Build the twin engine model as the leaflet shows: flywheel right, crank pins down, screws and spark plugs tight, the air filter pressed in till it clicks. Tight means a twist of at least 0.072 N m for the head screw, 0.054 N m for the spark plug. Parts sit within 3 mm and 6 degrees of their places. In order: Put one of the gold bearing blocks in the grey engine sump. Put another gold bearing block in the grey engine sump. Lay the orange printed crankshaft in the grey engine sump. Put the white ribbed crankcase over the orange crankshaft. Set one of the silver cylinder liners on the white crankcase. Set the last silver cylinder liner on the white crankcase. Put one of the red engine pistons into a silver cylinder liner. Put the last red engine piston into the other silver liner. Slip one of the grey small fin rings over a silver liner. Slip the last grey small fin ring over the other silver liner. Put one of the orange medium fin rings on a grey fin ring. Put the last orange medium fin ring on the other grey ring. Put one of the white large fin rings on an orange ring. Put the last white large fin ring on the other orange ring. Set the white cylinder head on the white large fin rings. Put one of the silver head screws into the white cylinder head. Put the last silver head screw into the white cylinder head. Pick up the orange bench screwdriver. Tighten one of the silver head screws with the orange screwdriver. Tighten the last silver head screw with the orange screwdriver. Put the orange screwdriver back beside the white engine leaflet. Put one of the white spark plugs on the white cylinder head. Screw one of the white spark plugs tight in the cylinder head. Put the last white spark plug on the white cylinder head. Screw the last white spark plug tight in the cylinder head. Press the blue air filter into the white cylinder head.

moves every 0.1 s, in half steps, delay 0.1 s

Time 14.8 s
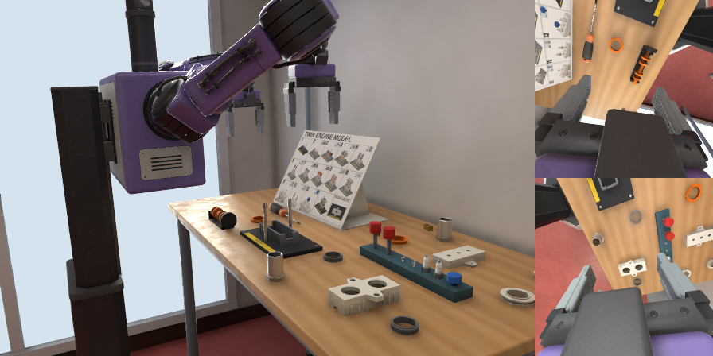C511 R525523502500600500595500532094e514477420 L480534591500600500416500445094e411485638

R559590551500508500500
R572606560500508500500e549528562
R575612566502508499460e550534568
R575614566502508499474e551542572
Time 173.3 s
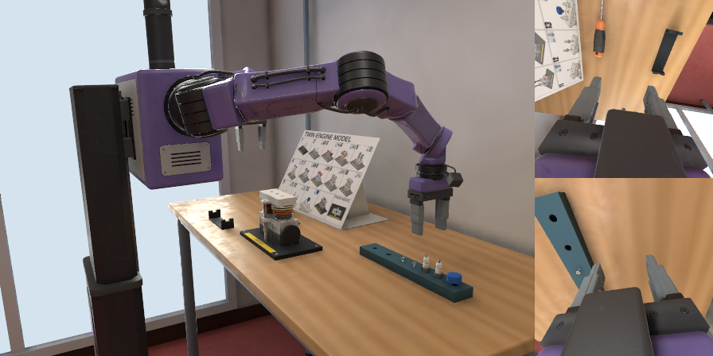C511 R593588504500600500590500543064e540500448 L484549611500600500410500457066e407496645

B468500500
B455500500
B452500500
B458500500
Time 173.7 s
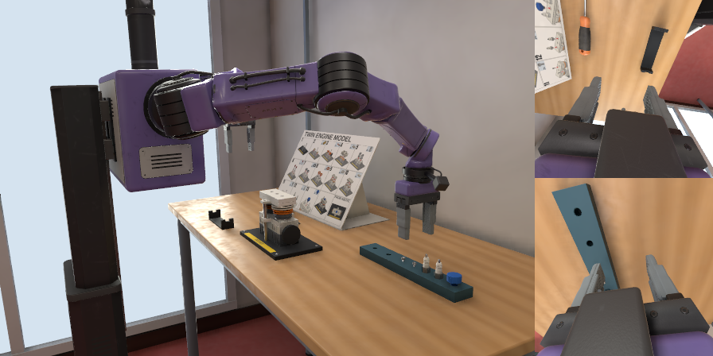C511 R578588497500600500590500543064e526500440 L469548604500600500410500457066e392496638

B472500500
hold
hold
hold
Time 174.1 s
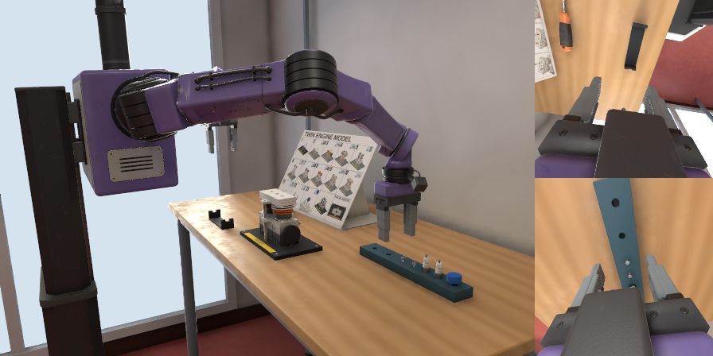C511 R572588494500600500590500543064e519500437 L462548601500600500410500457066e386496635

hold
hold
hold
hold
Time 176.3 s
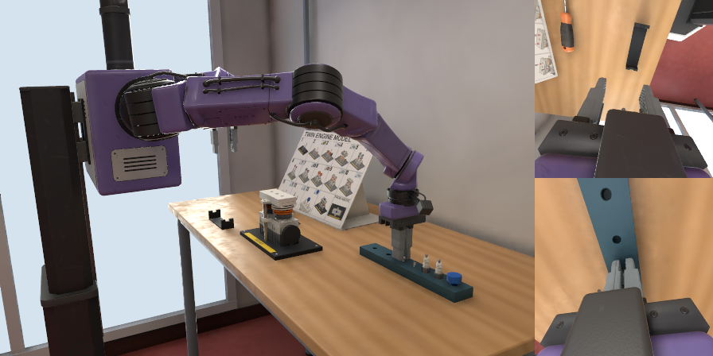C511 R573599491500600500590500543008e520505439 L463549601500600500410500456052e386496635

R500448500 L521520504500460500500
R498408501500498500500e492464474 L534534508500428500500
R495378503500496500500 L546546513500404500500
R479362512500488500500 L554554513500386500500
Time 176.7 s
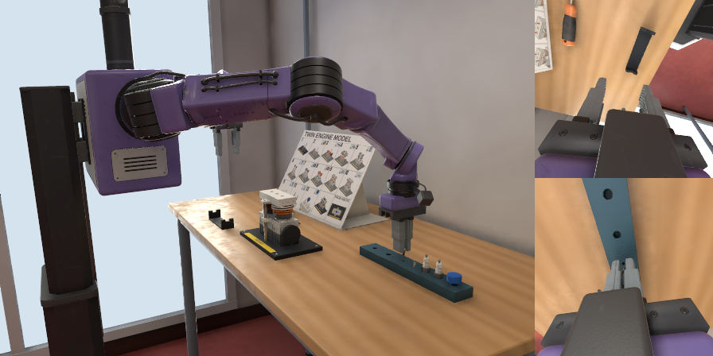C511 R573589491501600500590499543008e519499435 L467552602499600500425500434052e391495635

R458362524499478503500 L559558515500380500500e559492498
R427384542499460503500 L559558515501376497500e560494496
R401412557499444503500 L562558515501376497500e563498494
R380448569498432501500 L560558516501374497500
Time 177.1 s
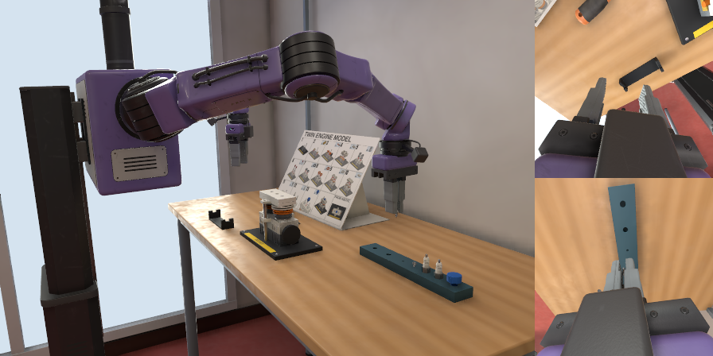C511 R563566497501600501580499560008e516490431 L478563604499600500494500400052e401493634

R368474576498428501500 L561560514501374497500
R363492579498424501500e503488517 L561560514501374497500e565494485
R361498580499424503500e507494528 L562560515501376497500e566498483
R360500578499424503500e510496538 L562558515499376498500e567502480
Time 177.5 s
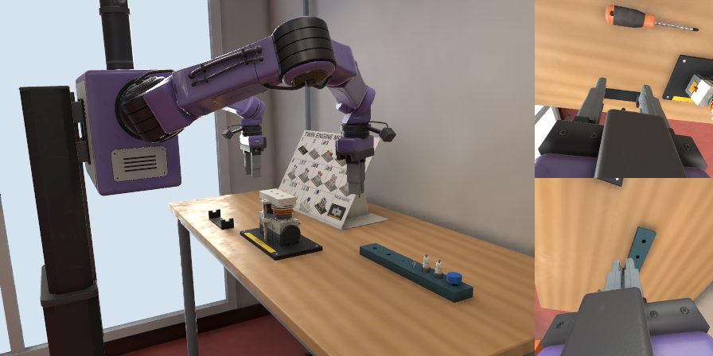C511 R541563510501600500548500588008e516487433 L488573607499600500562501422052e413492632

R361500580501424502500 L561558514499376498500e568502477
R361500580501422502500 L561558514501374497500e568506475
R361500580501422502500 L559558515502376499500e569510472
R361502580501422502500 L556554514502384499500e565514472
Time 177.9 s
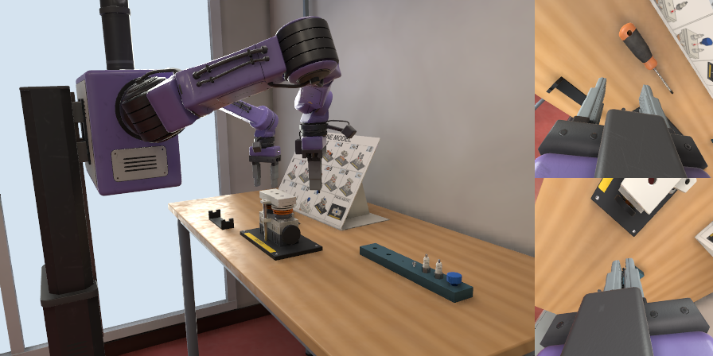C511 R518563523501600500505500600008e517486443 L498583609499600500599501483052e424493627

R365504578501426502500 L551550512501396497500
R374512570501432502500 L540540509501418497500
R390524561501440502500 L529528506501440497500
R424534541501458502500 L516514504502466499500
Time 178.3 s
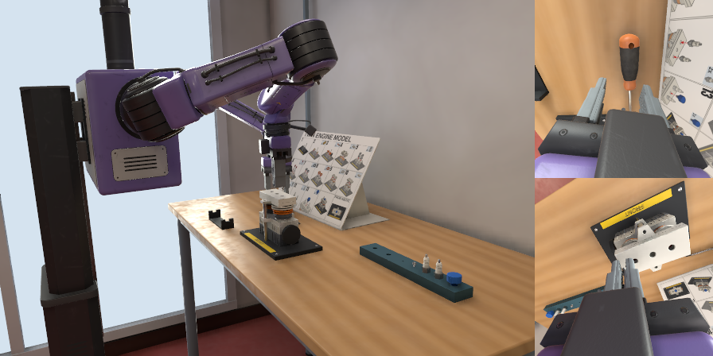C511 R497564536500600500466501594008e518485458 L505590611499600500594501534052e433495623

R459540521e504530539 L507506500500484500500
R484530509
L502500499
hold
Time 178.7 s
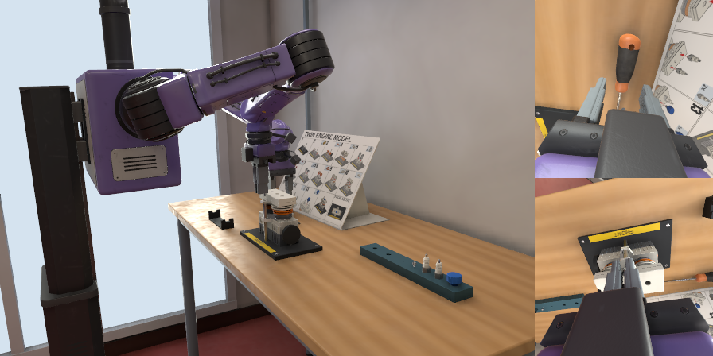C511 R492569538500600500457500590008e519489463 L506591611499600500591501541052e434495622

hold
hold
hold
hold
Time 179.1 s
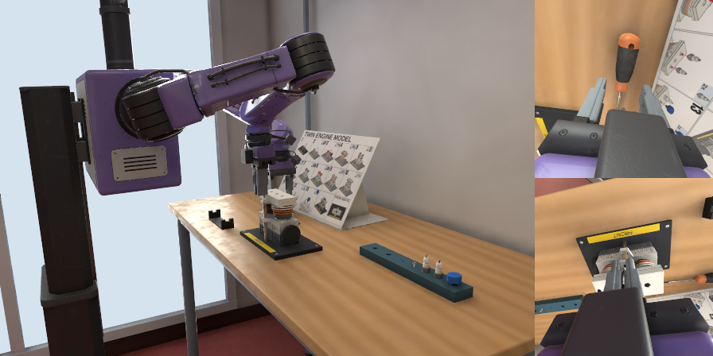C511 R492570539500600500457500590008e519489463 L506591611499600500591501541052e434495622

R502504499
R502510499
R500514500
R500514500
R501512502
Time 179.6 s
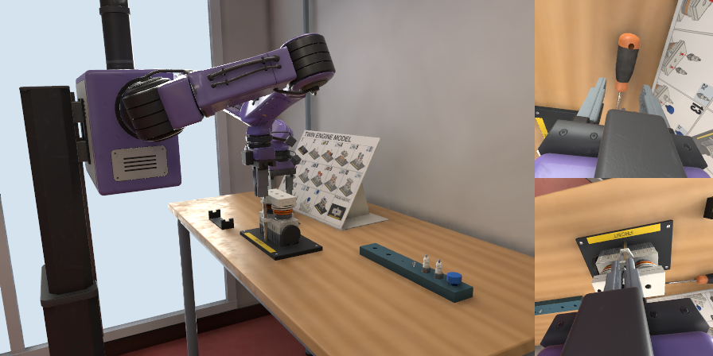C511 R492571538500600500457500590008e519490463 L506591611499600500591501541052e434495622

R500512500
R500516500
R500500500
hold
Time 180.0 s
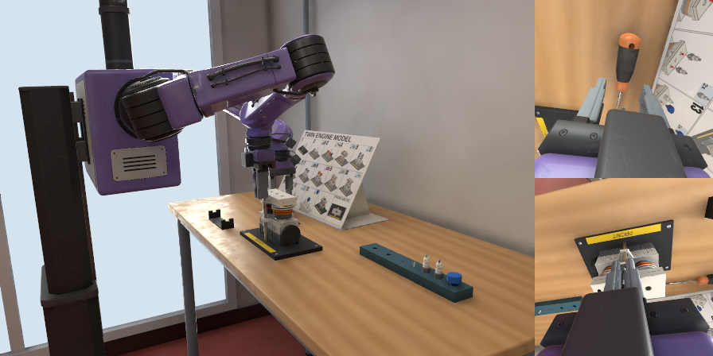C511 R492572539501600500457500590008e519490464 L506591611499600500591501541052e434495622

hold
hold
hold
hold
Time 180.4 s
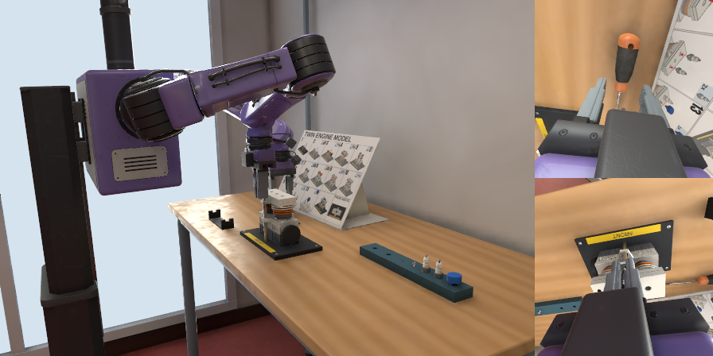C511 R492572539500600500457500590008e519490464 L506591611499600500591501541052e434495622

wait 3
R500502500
R501502502
hold
R498504501
R497504499
R498504497
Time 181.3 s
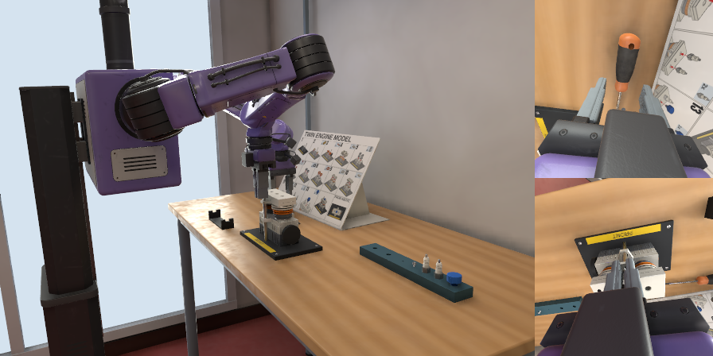C511 R492572539500600500457500590008e519490464 L506591611499600500591501541052e434495622

R500502496
R501500495
R503500498
hold
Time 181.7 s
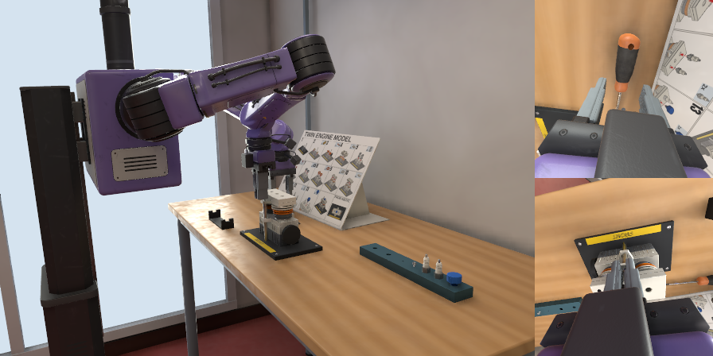C511 R492572538500600500457500590008e519490463 L506591611499600500591501541052e434495622

R502500503
hold
R499504503
R497506499
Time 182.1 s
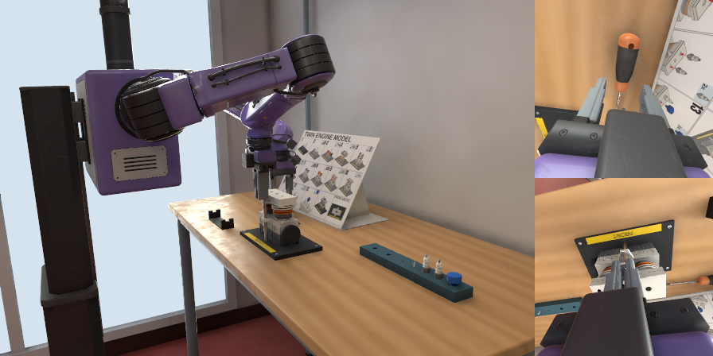C511 R493572539500600500457500590008e519490464 L506591611499600500591501541052e434495622

R499510498
R499510498
hold
hold
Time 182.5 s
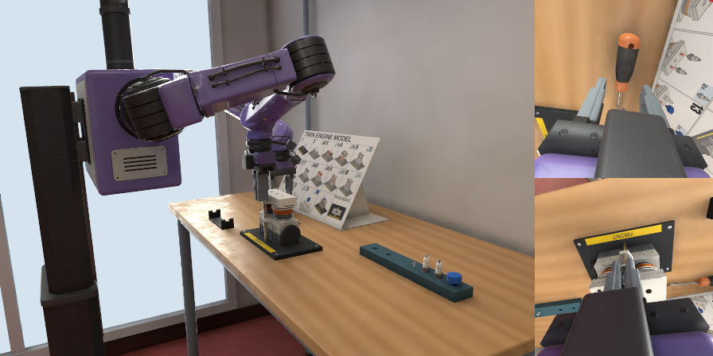C511 R492574539500600500457500590008e519490464 L506591611499600500591501541052e434495622

hold
R499502498500500500510
R499502498500500500509
hold
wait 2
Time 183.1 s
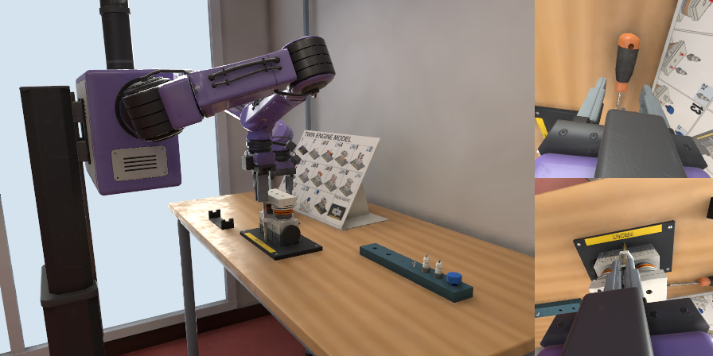C511 R492574539500600500457500590008e519490464 L506591611499600500591501541052e434495622

hold
hold
hold
R502488499
R505464497500502500500
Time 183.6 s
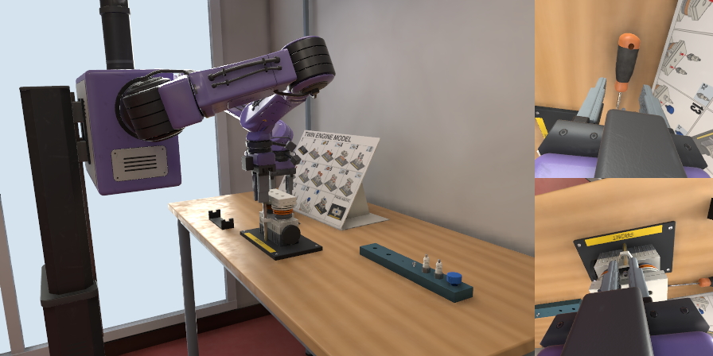C511 R492574538500600500457500590017e519490464 L506591611499600500591501541052e434495622

R528444484500518500500e495472468
R565442460500546500500e495466436
R605458438500574500500e497476410
R630476421500590500500e494484397
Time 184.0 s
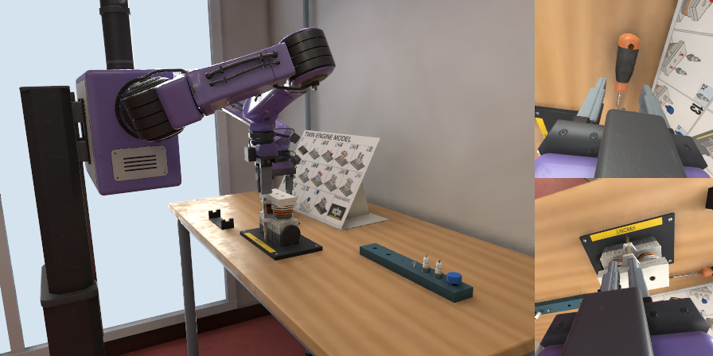C511 R498566535500600500471500596017e518485455 L506591611499600500591501541052e434495622

R642490414500598500500e492494401
R645498412498600501500e489500412
R645500412498602501500e488502426
R644502413497602499500e487504438
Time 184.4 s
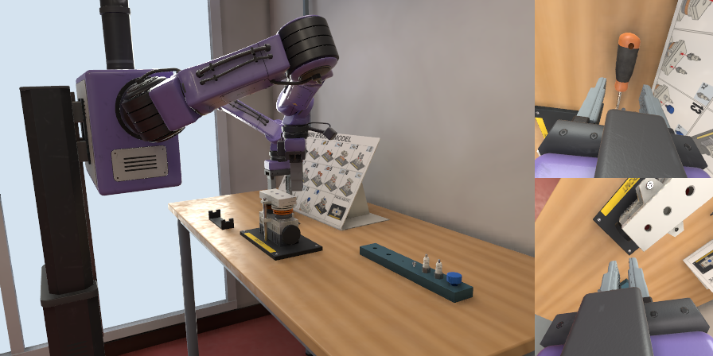C511 R522564521500600501526500597017e517485439 L507591611499600500591501541052e434495622

R645500412499602498500e489504449
R645502412499602498500e491508461
R647502411499602498500
R645504412499602498500
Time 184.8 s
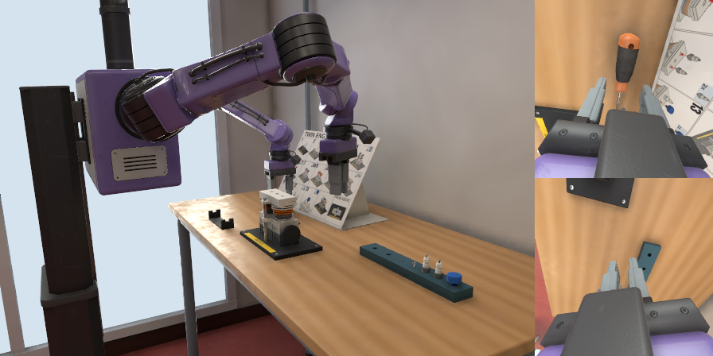C511 R546564506500600501576500565017e515486431 L506591611499600500591501541052e434495622

R643518416497598499500
R636544420499594498500
R615576432499580498500e520542527
R586604448499558498500e521556529
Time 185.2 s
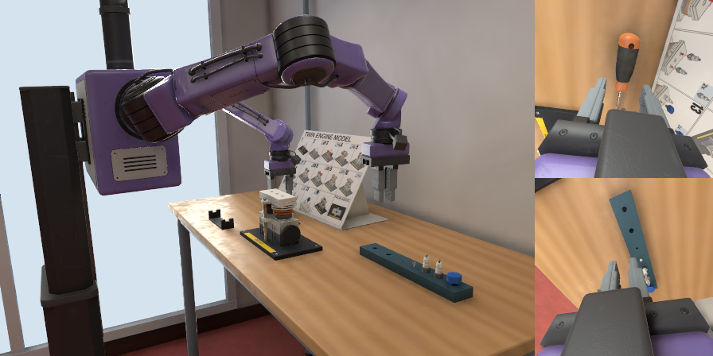C511 R569568492499600500599501514017e517489433 L506591611499600500591501541052e434495622

R553612467499536498500e519556528
R525596483e517548525
R509566495
R502536499
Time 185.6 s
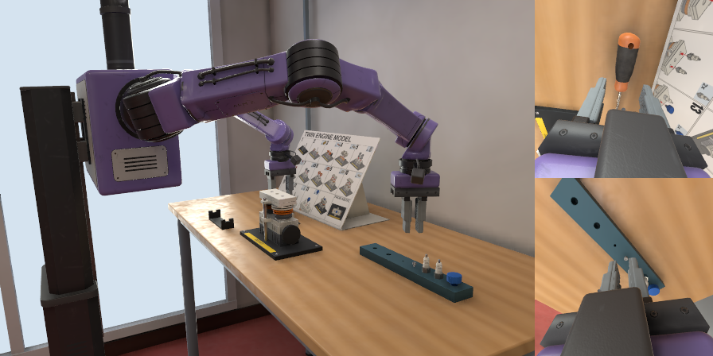C511 R579586486499600500600501493017e519497438 L507591611499600500591501541052e434495622

hold
hold
hold
hold
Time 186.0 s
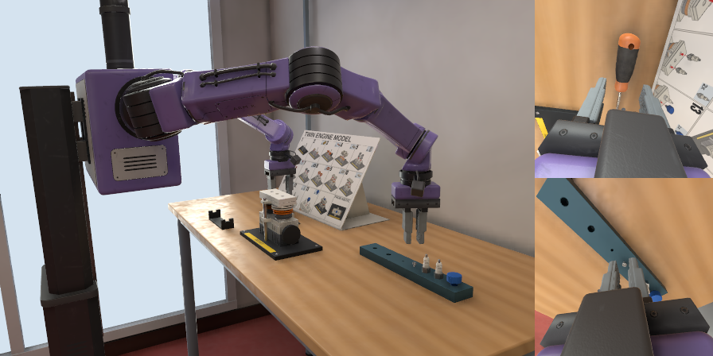C511 R579588487500600500600500493017e520498438 L506591611499600500591501541052e435495622

R497512495500502500505
R495524487
R494542481
R495552482
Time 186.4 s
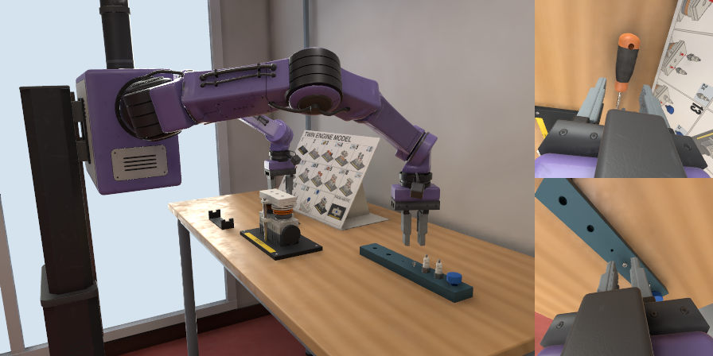C511 R578590485500600500600500492022e520499437 L506591611499600500591501541052e435495622

R497550488
R499538494
R500520500
hold
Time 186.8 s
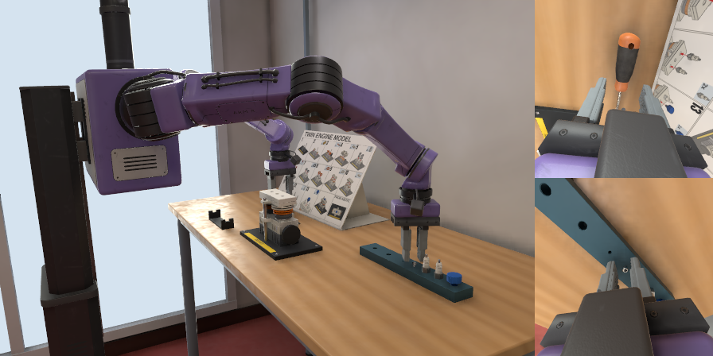C511 R578598483500600500600500492022e520503438 L507591611499600500591501541052e435495622

R500502500
hold
hold
R500500500500500500478
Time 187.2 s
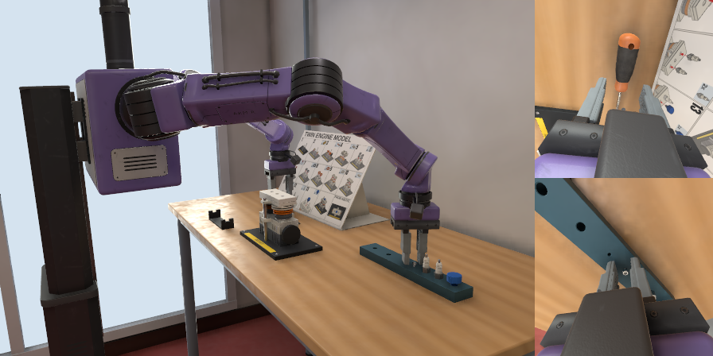C511 R578599483500600500600500492022e520503438 L506591611499600500591501541052e435495622

hold
hold
hold
R497486502
R494464506500502500500
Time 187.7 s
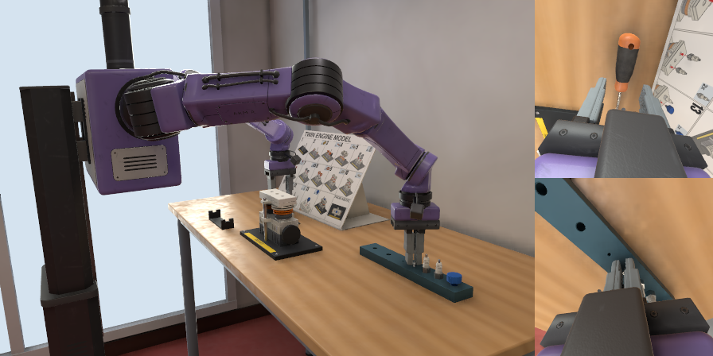C511 R578599483500600500600500492008e520503438 L506591611499600500591501541052e435495622

R474446527500512500500e493464488
R440440560500528500500e494454497
R413442589500540500500e493444511
R397448605500548500500e494438529
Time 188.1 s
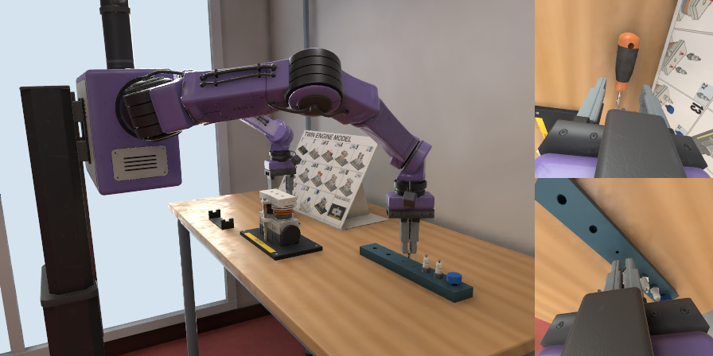C511 R572591489501600500599499483008e519495437 L507591611499600500591501541052e435495622

R391450611500550500500e494440542
R388452610499552503500
R388452610501552502500
R388452610501552502500
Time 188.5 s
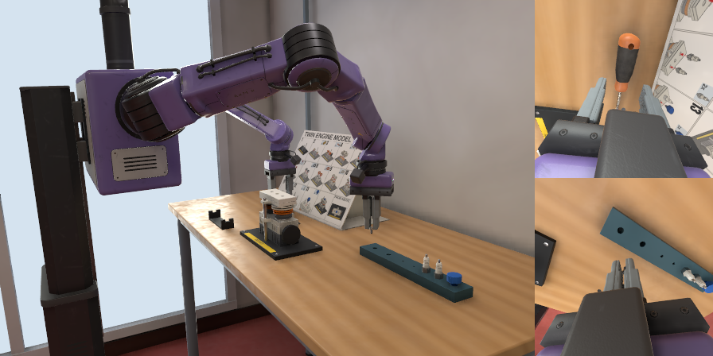C511 R554582508501600500589499455008e518485445 L506591611499600500591501541052e434495622

R389452612501550502500e478440582
R389452612501550502500e474446587
R389452612501550502500e468450590
R389452612500552500500e460450595
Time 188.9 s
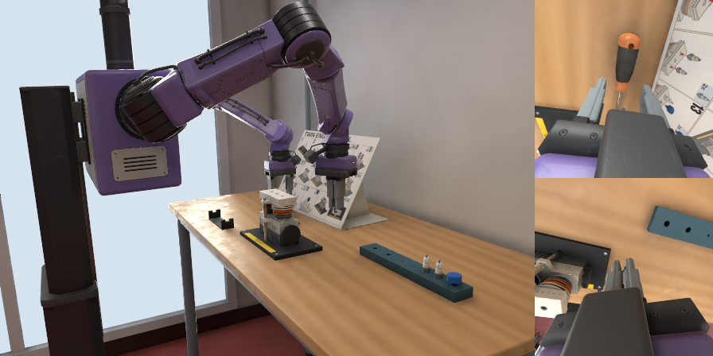C511 R536574527501600500572500431008e513475460 L506591611499600500591501541052e434495622

R393456607500550500500
R399462602500546500500
R420480581501536502500
R448508550501524502500
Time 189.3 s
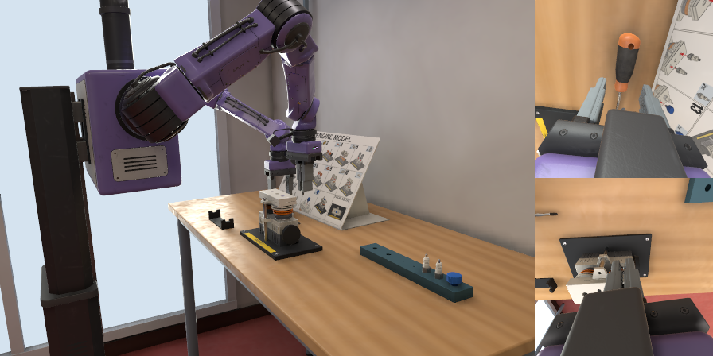C511 R518567545501600499550499413008e505468476 L506591611499600500591501541052e434495622

R476524523
hold
hold
R500502500
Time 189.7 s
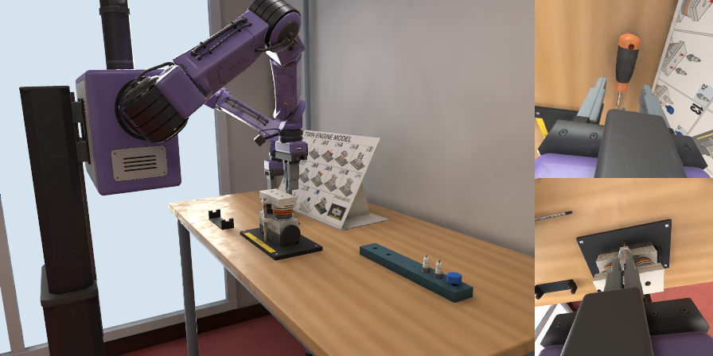C511 R514570549500600500543500410008e504468480 L507591611499600500591501541052e434495622

hold
hold
hold
R501504497
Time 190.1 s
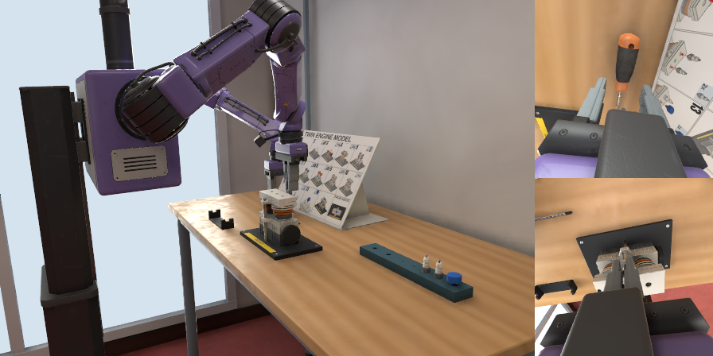C511 R514570549500600500543500410008e504469480 L506591611499600500591501541052e434495622

R498508497502500499500
R498512497e508508498
R499512498
R500512500
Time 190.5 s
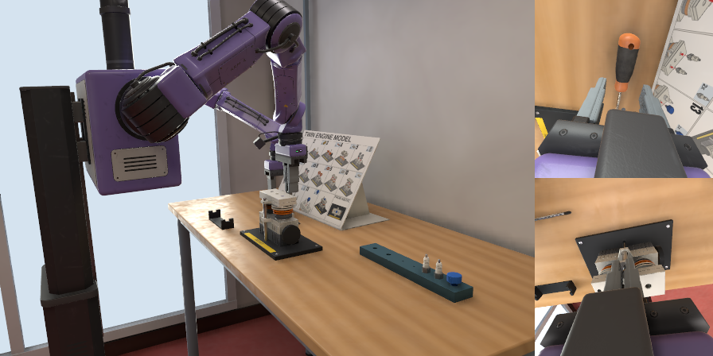C511 R513571549501600500543500410008e505469480 L506591611499600500591501541052e434495622

R500514500
R500512500
R500512500
hold
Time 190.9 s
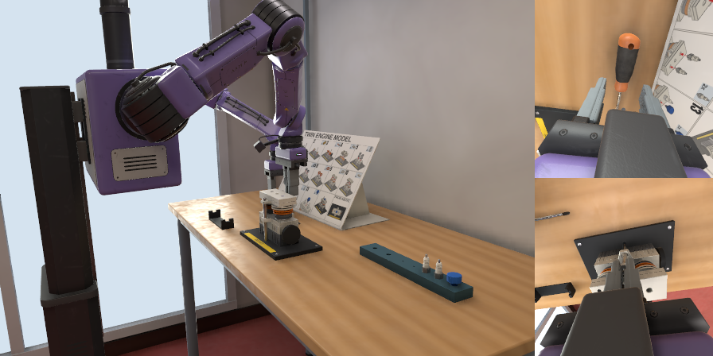C511 R513573549501600500543500410008e505470480 L506591611499600500591501541052e435495622

hold
hold
R501500502
hold
hold
hold
R500500500
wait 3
